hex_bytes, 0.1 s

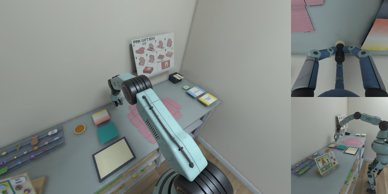R -251 679 646, -17 97 18, -98 -14 -13, 19, tips 0 -16 146, 16 9 146, -15 9 145. Base. Camera 769, 0 68 73, 100 0 0

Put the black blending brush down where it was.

7366FE80B85582B88BF8B800800800800800800800800800800800800
